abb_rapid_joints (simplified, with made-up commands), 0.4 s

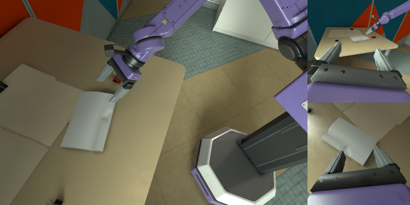R joints 146 43 3 95 108 15 12, 637 -428 92, 67 1 -74, 13 -98 11, 80. L joints 133 62 30 121 65 -33 39, 512 109 188, 42 -90 -7, -90 -42 -10, 94. Torso joints 588. Camera 699 -75 581, -31 -42 -85, -89 45 10
T_ROB_R: MoveAbsJ [145.6,43.1,3.0,95.4,108.0,14.7,12.2], v10, fine, tool0;
T_ROB_R: g_MoveTo 80.3;
T_ROB_L: MoveAbsJ [133.1,62.0,29.7,120.5,64.8,-33.3,38.5], v10, fine, tool0;
T_ROB_L: g_MoveTo 94.0;
Set_torso [588.1];

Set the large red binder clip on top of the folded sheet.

T_ROB_R: MoveAbsJ [145.8,21.3,-13.6,99.1,116.6,4.2,45.3], v300, fine, tool0;
T_ROB_L: MoveAbsJ [133.1,62.0,29.7,120.5,64.8,-33.3,38.6], v10, fine, tool0;
